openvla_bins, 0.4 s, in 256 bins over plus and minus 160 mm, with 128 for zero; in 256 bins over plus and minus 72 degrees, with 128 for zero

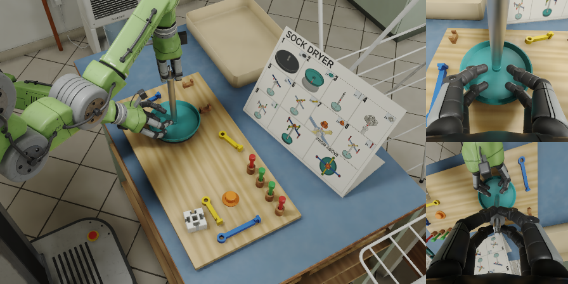R -117 -181 1229, 0 61 80, -26 -77 58, 0, tips 19 -6 146, 18 7 146, -18 9 146, -18 -8 145. L -151 -63 1354, 69 9 72, 47 71 -53, 31, tips 19 24 147, 18 -24 147, -18 -24 147, -18 24 147. Base. Camera 1108, 0 -60 -80

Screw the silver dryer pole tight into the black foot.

128 128 128 128 183 200 0 128 128 128 128 128 128 128 128 128 128 128 128 128 128 128 128 128 128 63 128 128 128 128 128 128 128 128 128 128 128 128 128 128 128
